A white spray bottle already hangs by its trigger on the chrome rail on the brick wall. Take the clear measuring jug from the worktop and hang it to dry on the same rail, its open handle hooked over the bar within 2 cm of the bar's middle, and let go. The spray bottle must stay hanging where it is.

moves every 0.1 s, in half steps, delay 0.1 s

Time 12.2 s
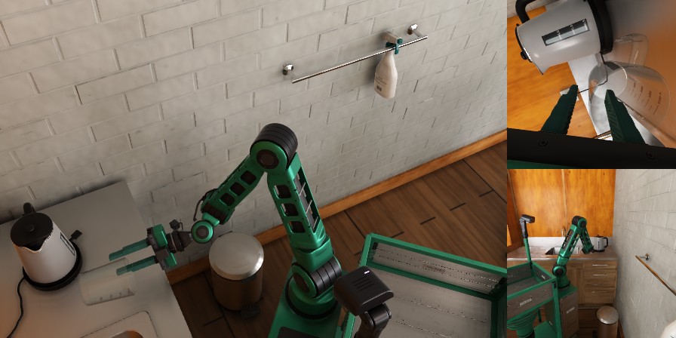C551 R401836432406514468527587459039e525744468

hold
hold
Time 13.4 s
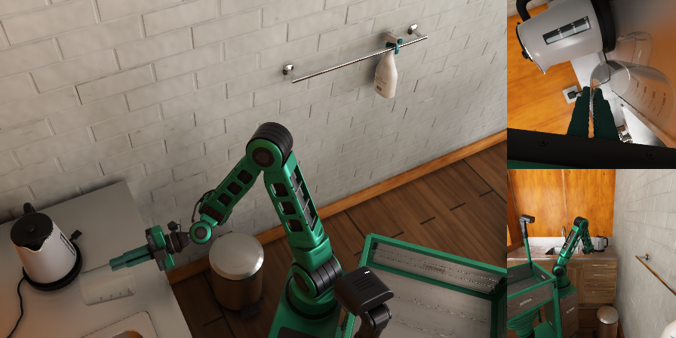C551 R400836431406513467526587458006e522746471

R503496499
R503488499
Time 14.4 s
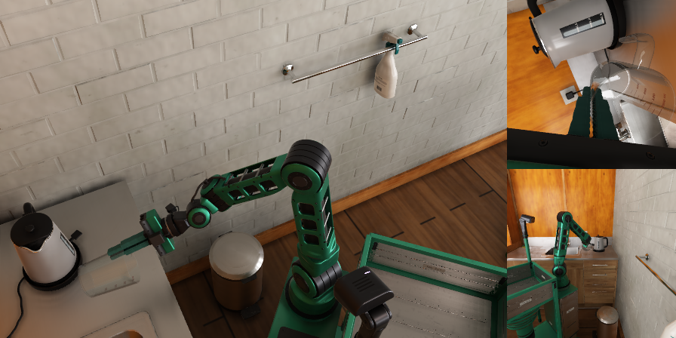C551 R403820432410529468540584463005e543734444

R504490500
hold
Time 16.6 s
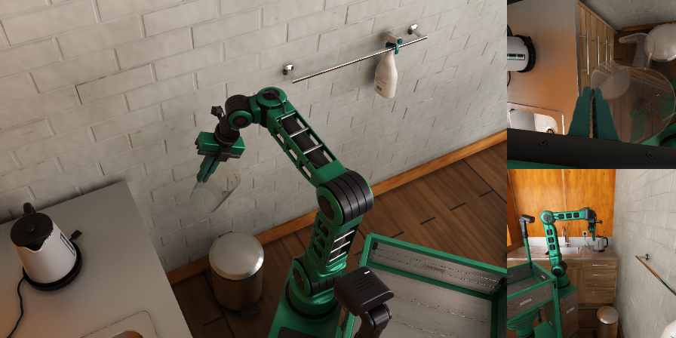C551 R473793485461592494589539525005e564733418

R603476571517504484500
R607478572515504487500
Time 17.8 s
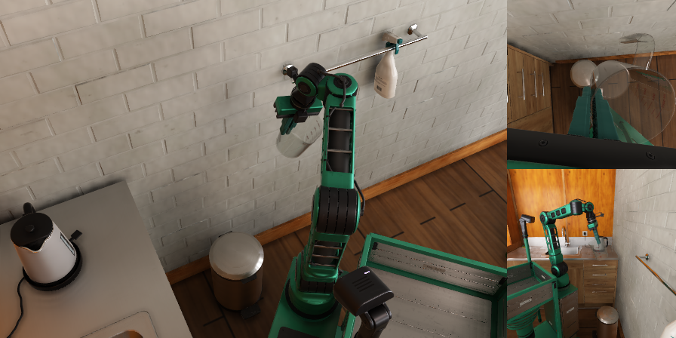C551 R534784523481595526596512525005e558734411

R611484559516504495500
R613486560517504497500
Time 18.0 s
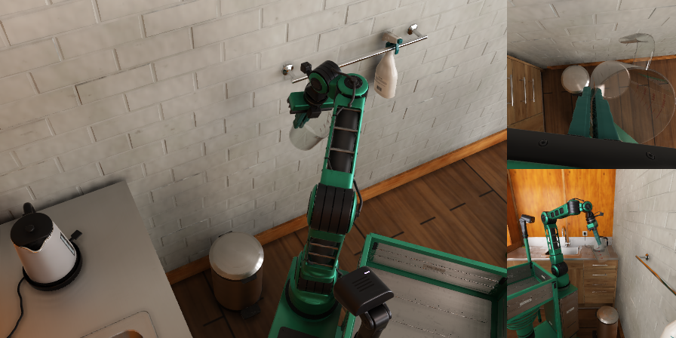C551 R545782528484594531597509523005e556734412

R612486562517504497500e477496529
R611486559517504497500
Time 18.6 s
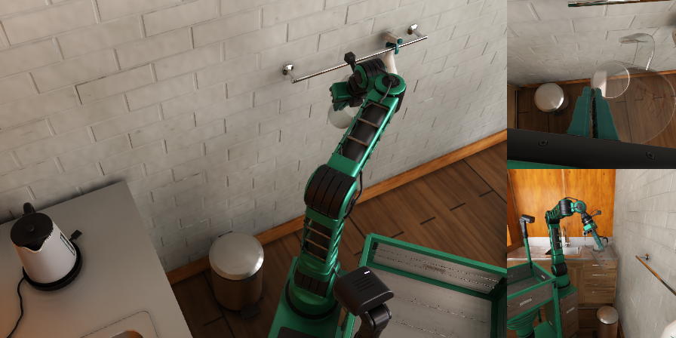C551 R578780546486587547597503522005e556733423

R608488557520498501500
R611490559521498502500
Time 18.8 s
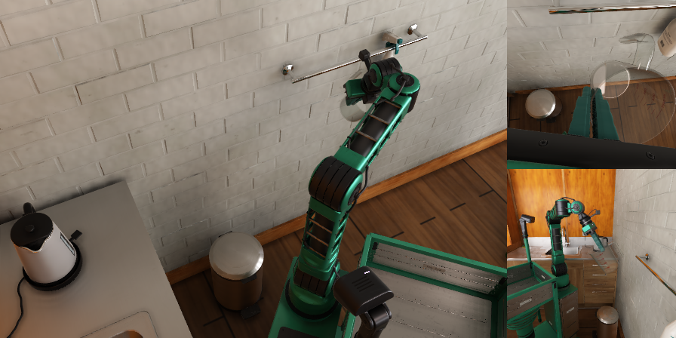C551 R589779552486584552597502523005e560733429

R609490560521496502500
R604490564524490501500
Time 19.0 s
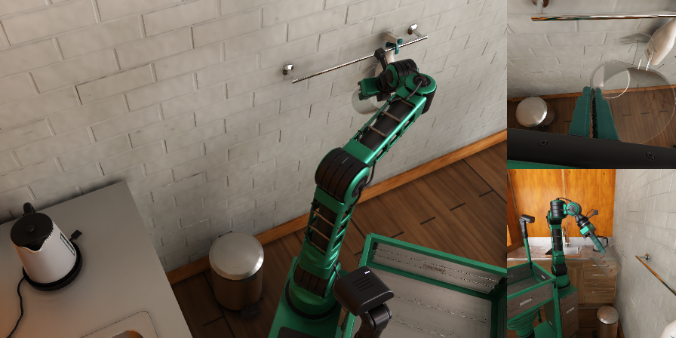C551 R600778557485580558597501524005e564733436

R601492567526486502500
R586494565528484502500
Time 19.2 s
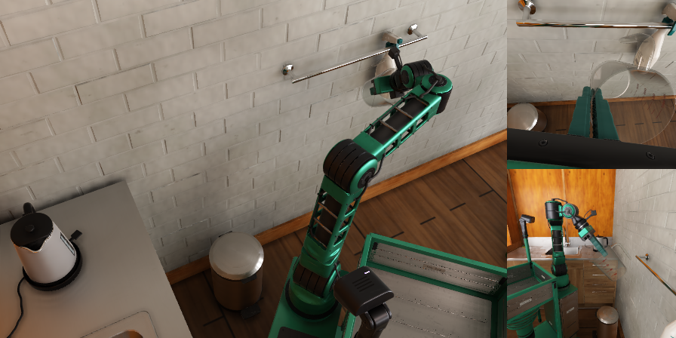C551 R610778564482575564596499528005e570734444

R564494556525482503500e551516545
R538494541520484501500
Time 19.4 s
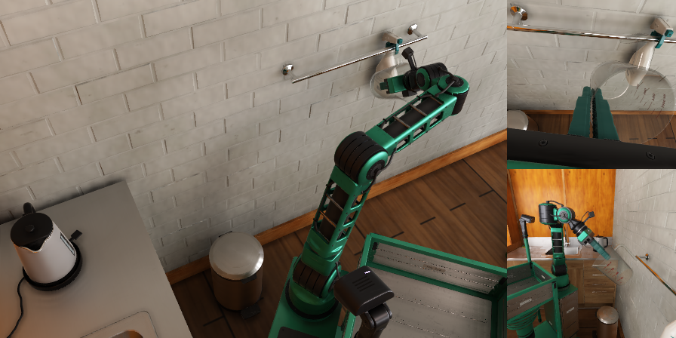C551 R618778570477569569594497534005e578736452

R523496527513490502500
R505496513506494501500
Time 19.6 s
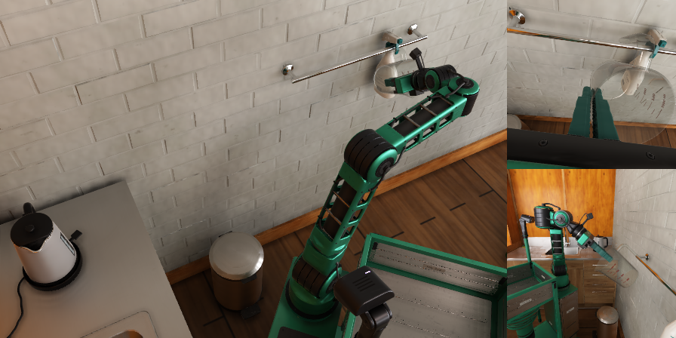C551 R621778574473565571592496539005e585738456

hold
hold
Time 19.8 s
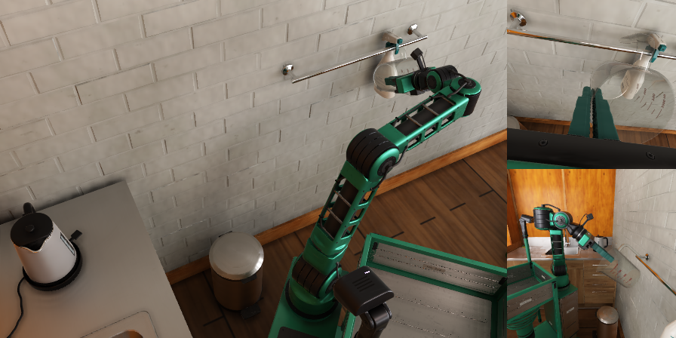C551 R621778575472564572592495540005e587739458

hold
R504496500503500499500
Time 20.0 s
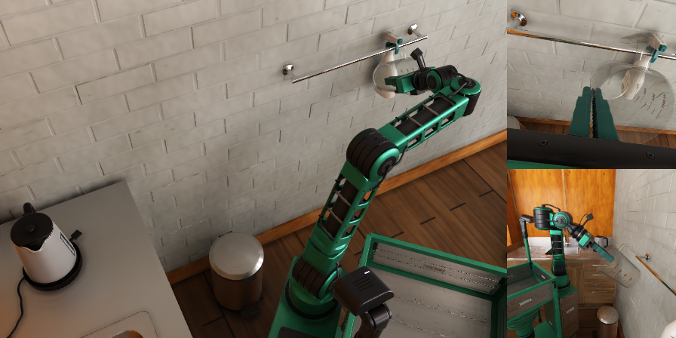C551 R621778575472564572592495540005e587739458

R504498502
R500502509501500498500
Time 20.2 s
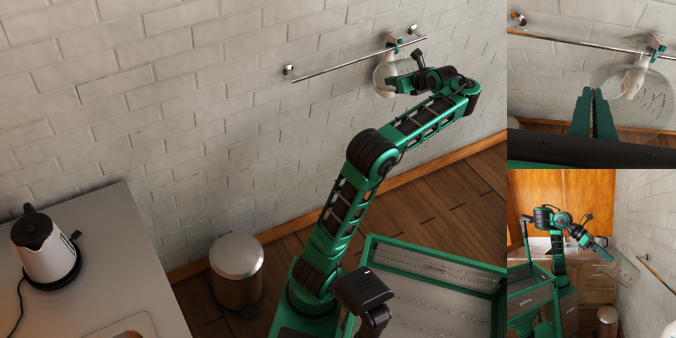C551 R621778575472563572592495540005e587739458

R495508520
R489514532498500499500
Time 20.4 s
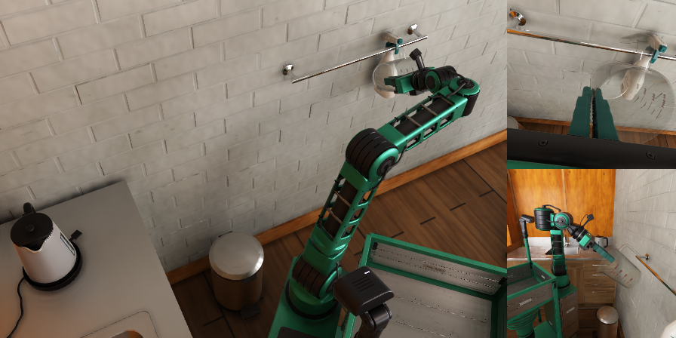C551 R621778576473564572592494540005e586739458

R486520542496500498500
R481524553495500496500
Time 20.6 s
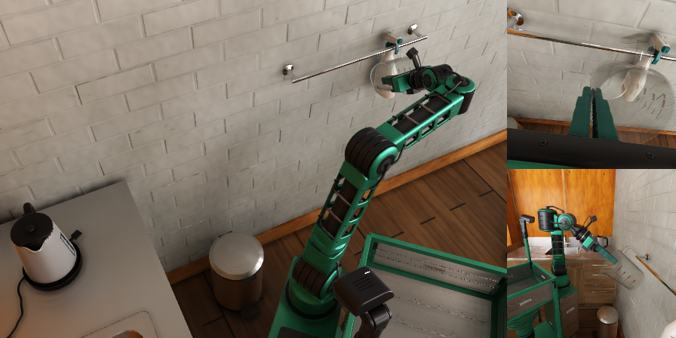C551 R618781581473565571591495540005e586739460

R478526558494500495500
R476532562494500495500
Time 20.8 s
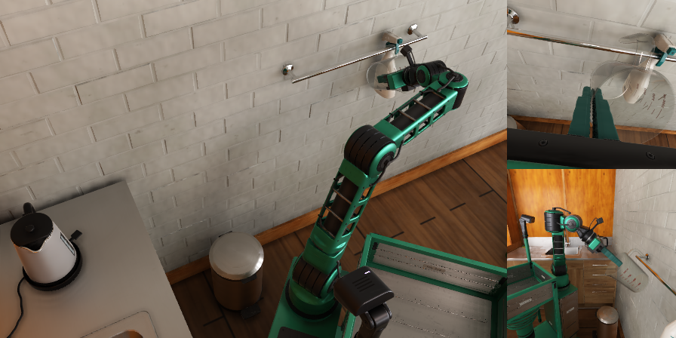C551 R617783585474566570591494540005e586740462

R477536560494500495500
R476538557492500494500
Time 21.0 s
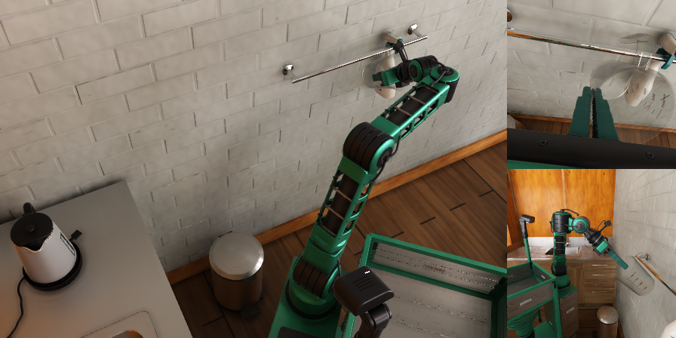C551 R613788593475570567591494541005e586741467

R477542556492500494500
R477546551491500496500
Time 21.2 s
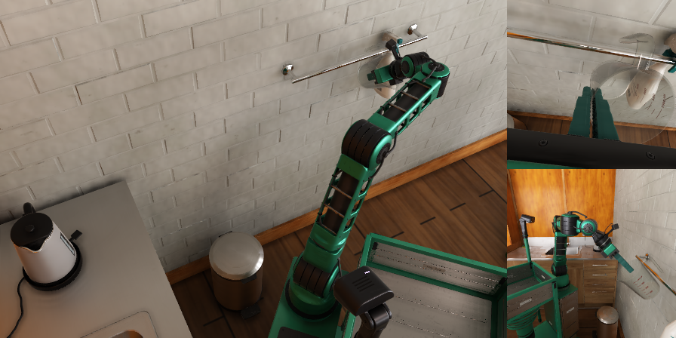C551 R611792597476572565591493541005e585742469

R478552549491500496500
R482556547493500496500
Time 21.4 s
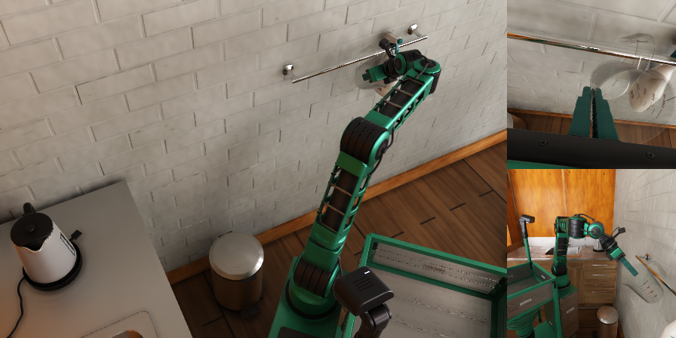C551 R609797602477575563591493541005e585743473

R485552539495500496500
R490546530495500496500
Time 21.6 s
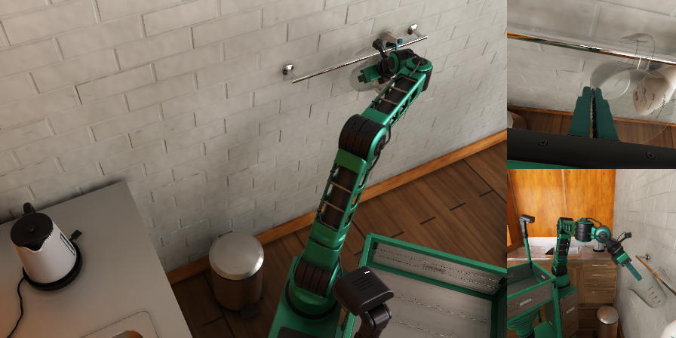C551 R607803607478577560591493541005e585745478

R491542522
R496528513
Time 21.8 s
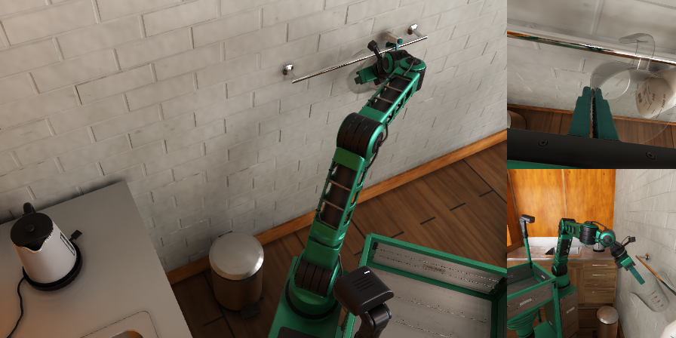C551 R605808610479578559591493542005e584746481

R498516508500502500500
hold
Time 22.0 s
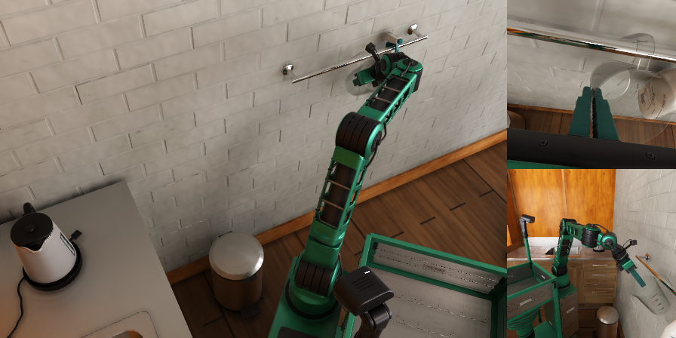C551 R605811611479578559591493542005e583747482

hold
hold
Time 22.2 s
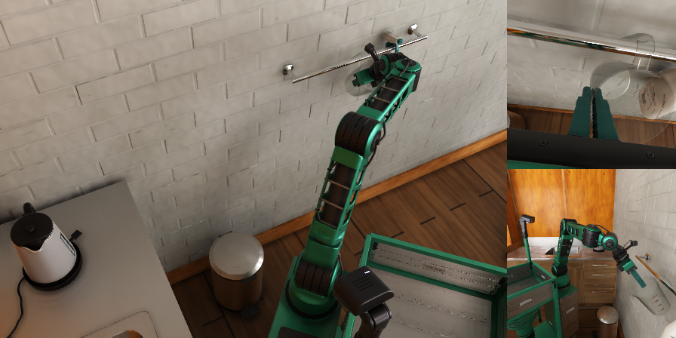C551 R604812611480578559591493541005e583747482

hold
R504498502500500500540
hold
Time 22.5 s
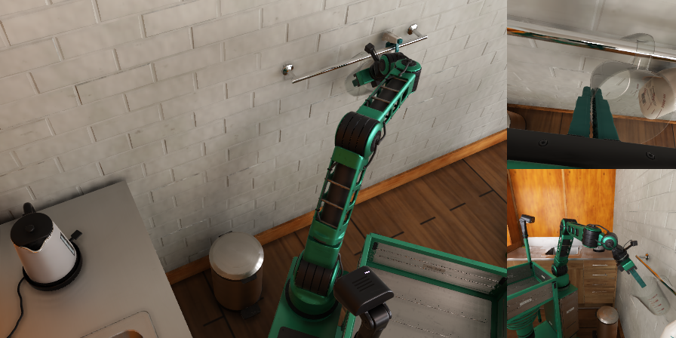C551 R604812611480578559591493541005e583747482

hold
hold
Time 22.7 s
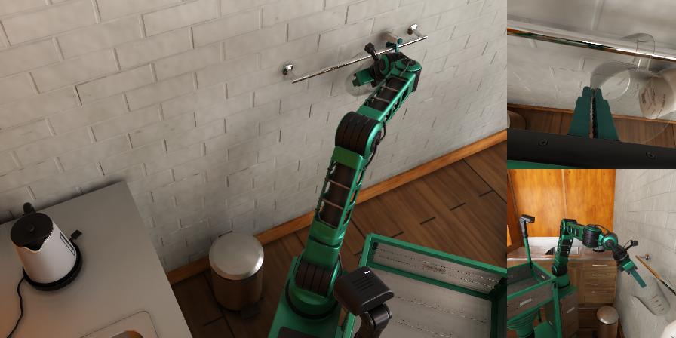C551 R605812612480579558591493541017e583747483

hold
hold
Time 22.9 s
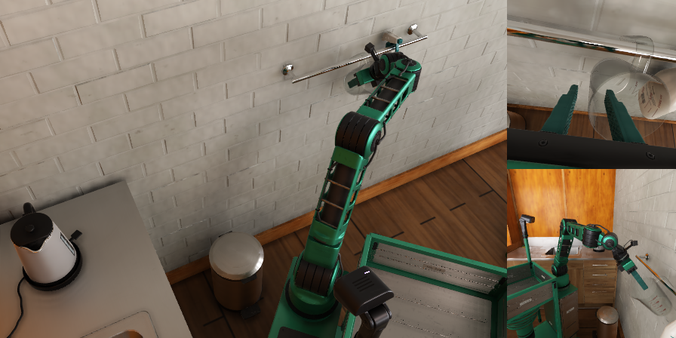C551 R605811612480578559591493541045e583747483

R503496499
R505484489
R511470478500500500540
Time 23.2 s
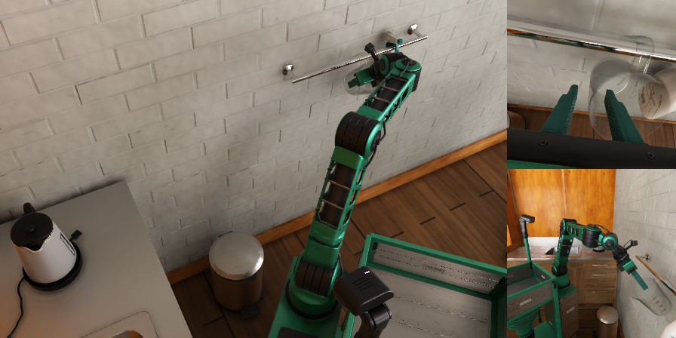C551 R605811611480578559591493541045e583747482

R516450463500500500540
R521434452500498500540
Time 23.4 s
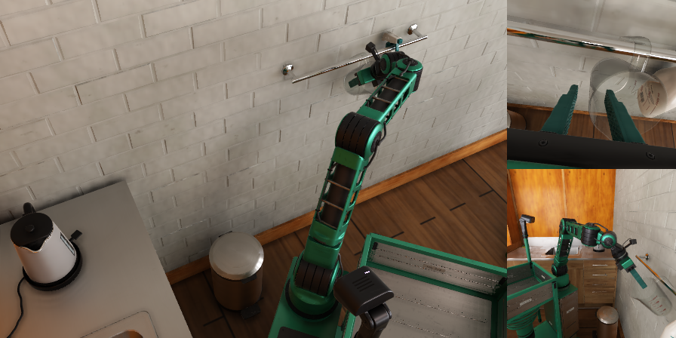C551 R605809609480578559591493541045e583746481

R525424445500500500540
R525424445499500502540
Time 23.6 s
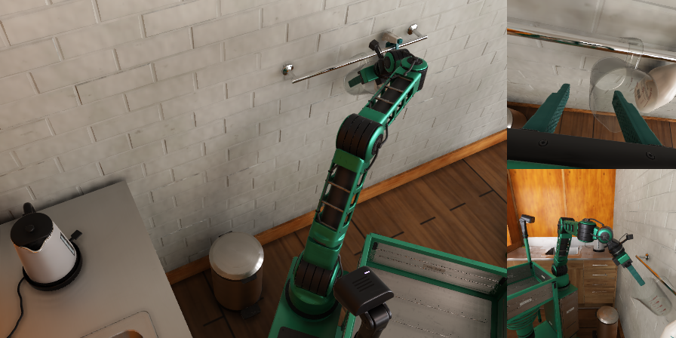C551 R607802605480578559591492541085e583745477

R522426446499500502532
R521434452
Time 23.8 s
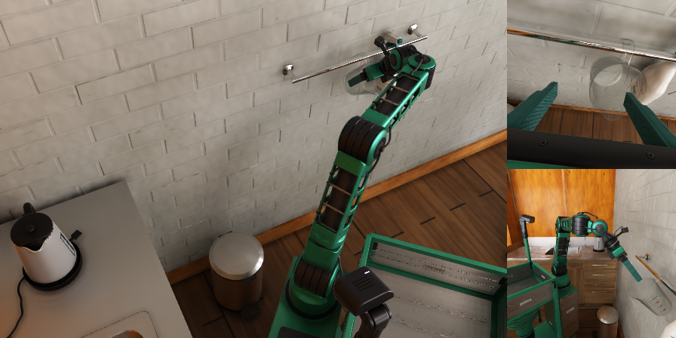C551 R609794599480578559591492541125e584743473

R516446463
R514464476
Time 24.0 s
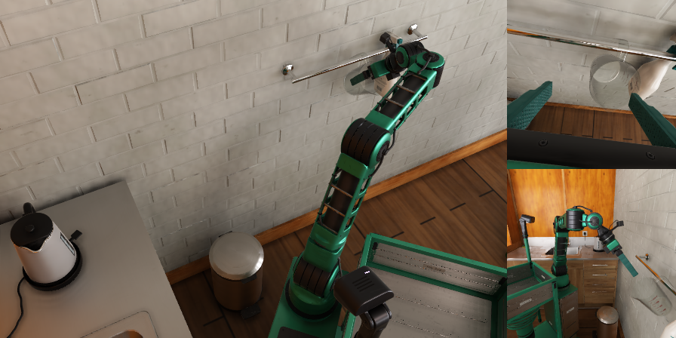C551 R611786593480578559591493541128e586742470

R508480488
hold
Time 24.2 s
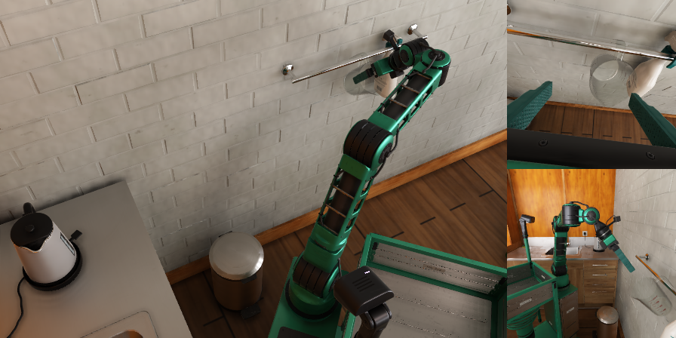C551 R612784591480578559591493541128e587742469

R504498502
hold
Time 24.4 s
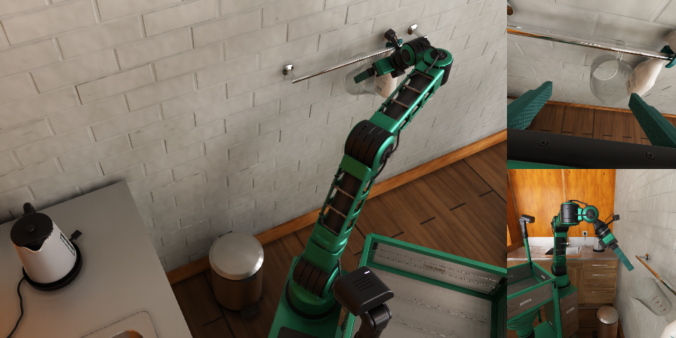C551 R612783590480579559591493541128e588743469

hold
hold
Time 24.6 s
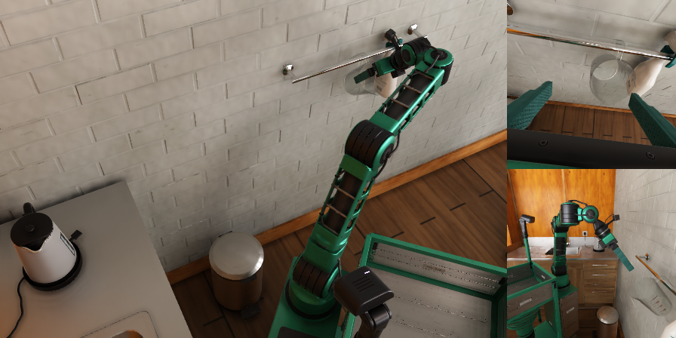C551 R612783590480579558591493541128e588743469

hold
hold
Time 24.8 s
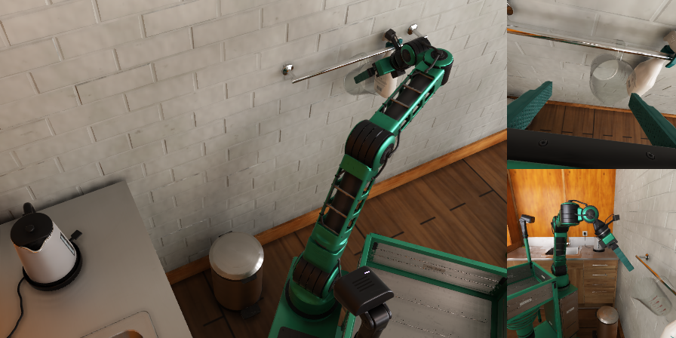C551 R612783590480579558591493541128e588743469

hold
hold
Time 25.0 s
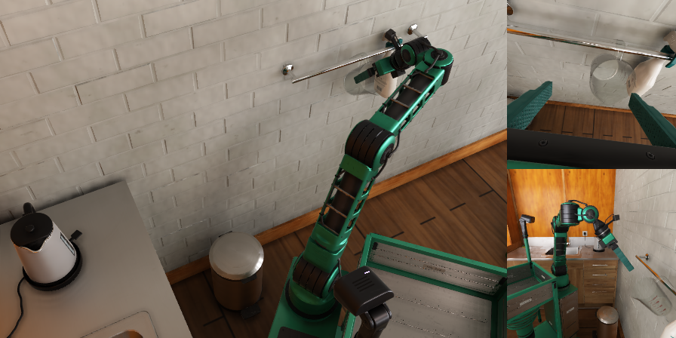C551 R612783590480579558591493541128e588743469

hold
hold
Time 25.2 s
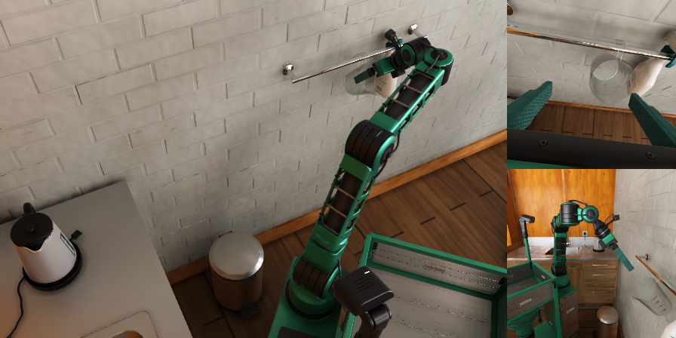C551 R612783590480579558591493541128e588743469

done
